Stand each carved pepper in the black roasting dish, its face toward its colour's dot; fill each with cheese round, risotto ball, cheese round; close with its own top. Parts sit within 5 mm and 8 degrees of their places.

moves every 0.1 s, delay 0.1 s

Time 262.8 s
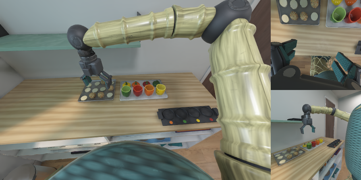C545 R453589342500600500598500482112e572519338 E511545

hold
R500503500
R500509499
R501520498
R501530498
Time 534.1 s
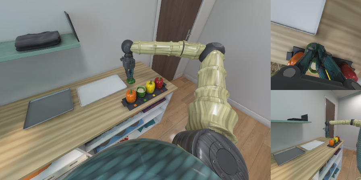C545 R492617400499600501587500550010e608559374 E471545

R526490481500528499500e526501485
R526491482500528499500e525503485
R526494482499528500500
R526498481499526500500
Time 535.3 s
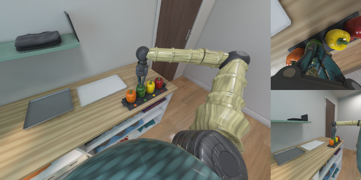C545 R515622385500600500598500480010e632564360 E471545

hold
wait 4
R500502500
R501505499
R501506499
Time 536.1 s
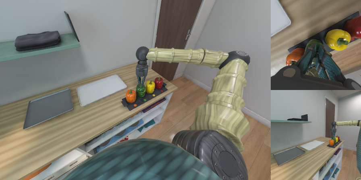C545 R515622385500600500598500480010e632565360 E471545

R500506499
R500505499
hold
R499501500
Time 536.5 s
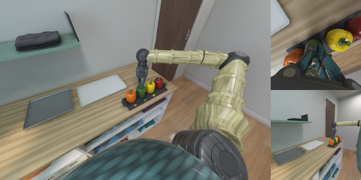C545 R515625384500600500598500480010e632565360 E471545

R499500500
hold
hold
R500500499500500500529
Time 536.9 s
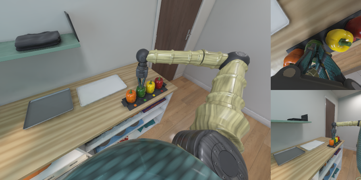C545 R515625385500600500598500480010e632565360 E471545

hold
hold
hold
hold
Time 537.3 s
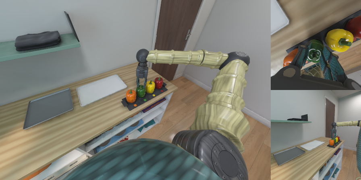C545 R515625384500600500598500480039e632565360 E471545

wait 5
R499493500500500500540
R500486499e499500500
R501478497
R502472494
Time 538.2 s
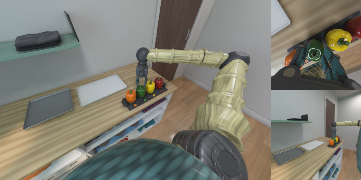C545 R515622384500600500598500480055e632565360 E471545

R506471486
R510474477
R512478475
R511482477
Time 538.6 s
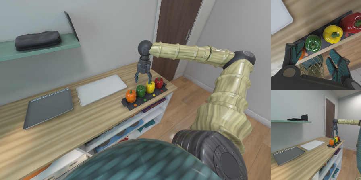C545 R518611379500600501598500480079e636563356 E471545

R509486481
R507488485
R504492489
R503495493
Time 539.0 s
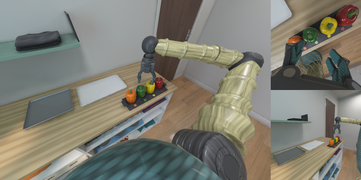C545 R522604370500600501598500480079e640563352 E471545

R501497497
hold
hold
hold
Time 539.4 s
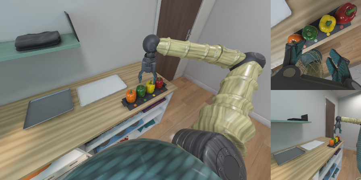C545 R523603368500600500598500480079e640563352 E471545

hold
hold
hold
hold
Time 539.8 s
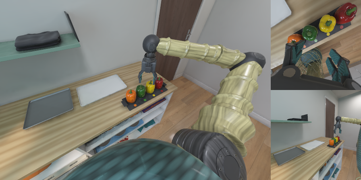C545 R523603369500600500598500480079e640563352 E471545

hold
hold
hold
hold
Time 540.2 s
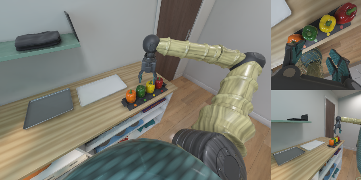C545 R523603369500600500598500480079e640563352 E471545

done
